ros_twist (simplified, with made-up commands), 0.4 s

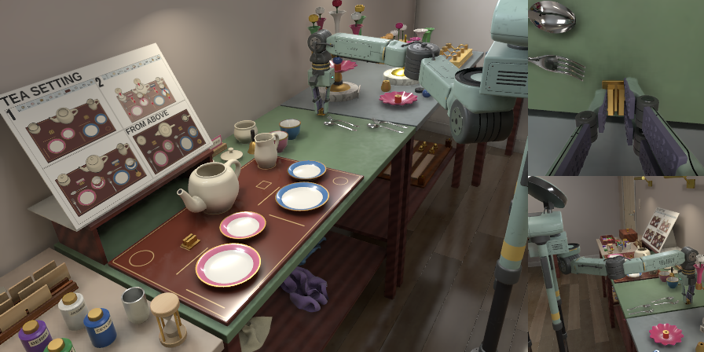R 795 -343 32, 0 0 -100, 100 3 0, 16. Base. Camera 120 1090 643, 49 -72 -49, -85 -51 -9

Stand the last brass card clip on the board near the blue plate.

twist: {linear: {x: -0.036, y: 0.130, z: 0.107}, angular: {x: 0.00, y: 0.00, z: -0.02}}
gripper: {position: 0.008}
cmd_vel: {linear: {x: 0.000, y: 0.000}, angular: {z: 0.000}}
